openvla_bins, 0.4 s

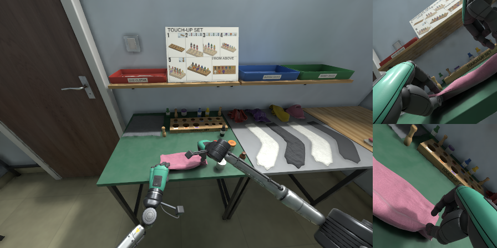R 75 166 627, -2 74 67, -18 -67 72, 6, tips 15 32 124, 16 63 125, 6 44 74, -10 41 66, -21 39 59. L -90 208 605, 8 -2 100, -5 100 3, 0, tips 16 -39 124, 18 -53 125, 6 -45 63, -10 -43 56, -22 -42 51. Base. Head 0 28. Camera 1296, 0 -81 -59

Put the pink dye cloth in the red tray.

129 118 137 137 127 129 13 127 124 130 127 131 130 128 127 130 128 127 130 128 128 129 128 128 128 128 128 128 1 128 128 128 128 128 128 128 128 128 128 128 128 128 128 128 128 128 128 128 128
